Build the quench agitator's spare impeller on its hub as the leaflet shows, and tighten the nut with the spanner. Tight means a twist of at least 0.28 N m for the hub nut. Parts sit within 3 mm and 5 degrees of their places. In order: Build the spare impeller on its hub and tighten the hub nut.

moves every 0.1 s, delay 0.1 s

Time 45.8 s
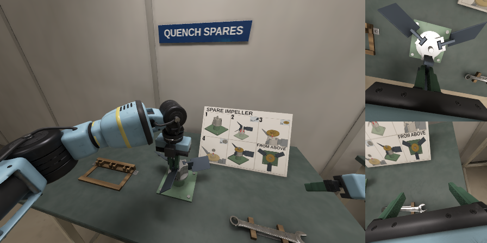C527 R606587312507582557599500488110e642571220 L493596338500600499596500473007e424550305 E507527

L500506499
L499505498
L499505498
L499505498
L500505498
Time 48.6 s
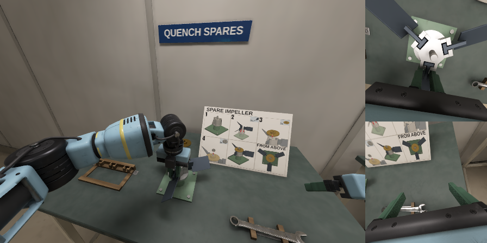C527 R606587312507582557599500488110e642571220 L493608338500600500596500473017e423556305 E507527

L500489498
L500478497501501500500
L499470494506503498500
L496470490512506496500
L493478486520509493500
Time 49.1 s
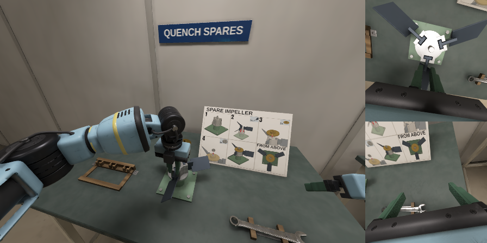C527 R605587312507582557599500488110e641571220 L493598337502600507595500470017e421553304 E507527

L493486483524512491500
L494488481524514489500
L495489482521514489500
L496491485516511491500
L498494490511508494500
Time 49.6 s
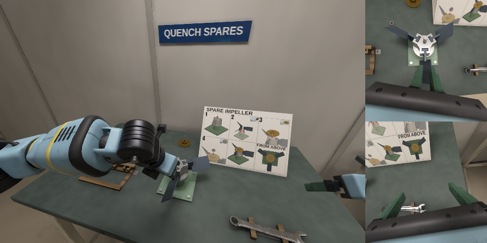C527 R606587312507582557599500488110e642571220 L490590328526587543586500449017e401552298 E507527

L500497495505504497500
hold
hold
hold
B502502495
B508508482
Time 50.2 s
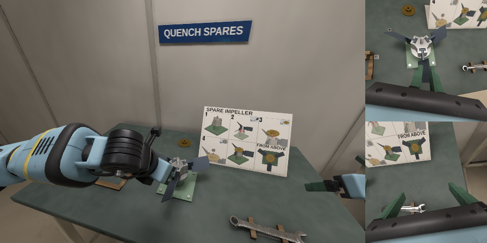C527 R606587312507582557599500488110e642571220 L489589325531582547583500445017e395553295 E507527

L499501501 B515516465
B522523449
B527526441
B527527440
B524524447
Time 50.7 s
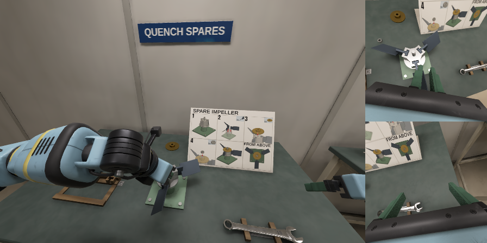C527 R606587312507582557599500488110e642571220 L489589326531582547583500445017e395553295 E507527

B518517460
B510509477
hold
hold
hold
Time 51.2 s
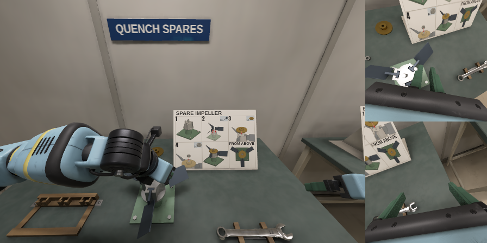C527 R606587311507582557599500488110e642571220 L489589325531582547583500445017e395553294 E507527

hold
hold
hold
hold
L496503510499499500500
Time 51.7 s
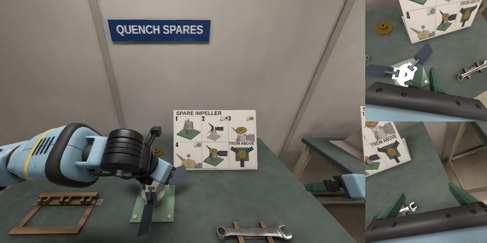C527 R606587312507582557599500488110e642571220 L489589325531582547583500445017e395553295 E507527

L492507522498498500534
L487511534497497499500
L484512541497496499500
L483513546497495499500
L483514548498494499500e502504501
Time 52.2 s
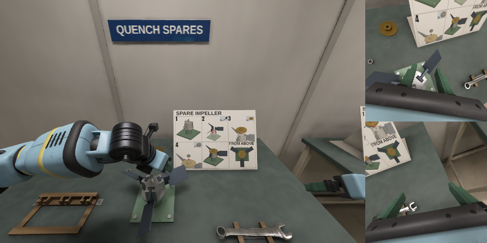C527 R606587312507582557599500488110e642571220 L484593339530584545586497448051e393556294 E507527

L482514549499494499500
L482513549500494499500
L482514548500494499500
L482514549501494500500
L481514550502494500500
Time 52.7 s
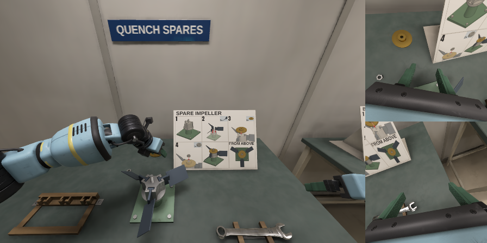C527 R606587312507582557599500488110e642571220 L475601365526585546591494458051e397559296 E507527

L482514550503493500500
L482514549503493501500
L483514548503493502500
L485516544504494502500
L489520538504495502500
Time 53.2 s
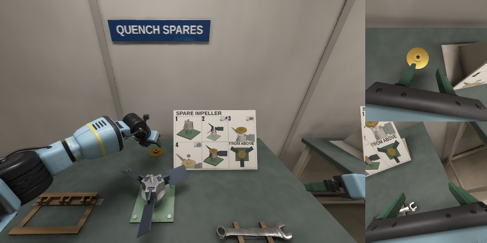C527 R606587312507582557599500488110e642571220 L465609392519584551595497469051e409563301 E507527

L495521524503497502500
L500518511
L501511504
hold
hold
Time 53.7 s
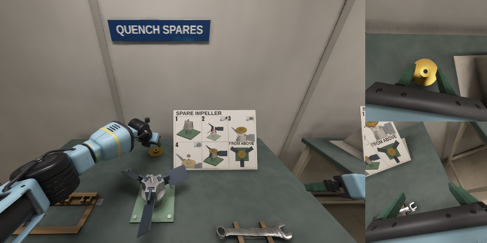C527 R605587312507582557599500488110e642571220 L462618404515582555597500474051e421566303 E507527

hold
L502508502
L503517503
L504520502
L502516502
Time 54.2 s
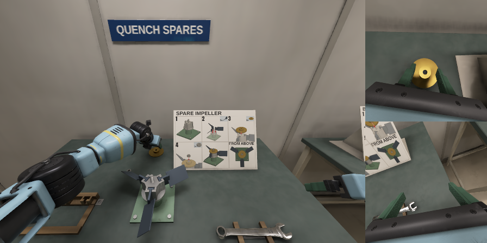C527 R606587312507582557599500488110e642571220 L463623404515582555596500474051e424568303 E507527

L501514501
L500512500
L500507500
L500502500
hold
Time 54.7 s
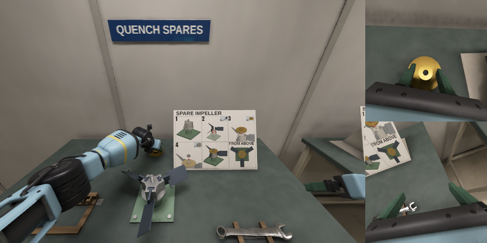C527 R606587312507582557599500488110e642571220 L463629405515582556597500474051e427571303 E507527

L500500500500500500460
L500501500499500500460
L500501500499500500460
L500501500500500500467
hold
hold
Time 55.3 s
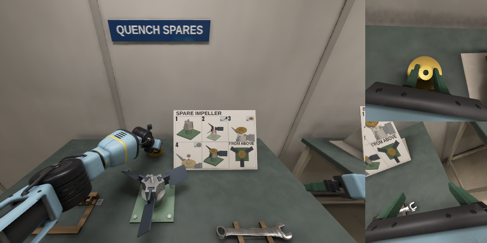C527 R606587312507582557599500488110e642571220 L463629405515582555597500474033e428571303 E507527

L500490498
L501479496500500499500
L502468490
L504465481500502498500
L505464472500504497500e460484493
